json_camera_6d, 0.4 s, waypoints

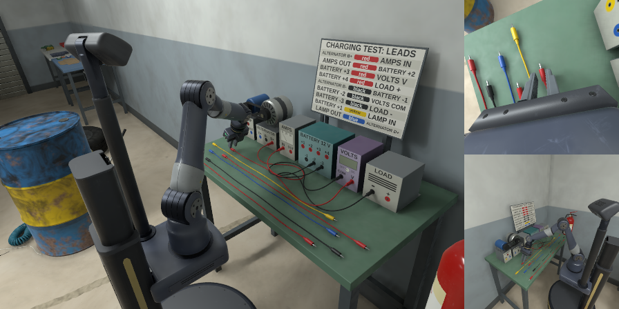R 3 -49 1506, -17 57 80, 85 -34 41, 19. Base. Camera 723, -10 -87 -48
{"arm": {"position": [0.003, -0.049, 1.506], "rotation": [-0.508, -0.749, 0.425, 0.845, -0.338, 0.415], "gripper": 0.019}, "base": [0.000, 0.000, 0.000]}

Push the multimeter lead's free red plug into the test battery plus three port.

{"arm": {"position": [0.005, -0.029, 1.518], "rotation": [-0.537, -0.737, 0.410, 0.823, -0.352, 0.446], "gripper": 0.019}, "base": [0.000, 0.000, 0.000]}
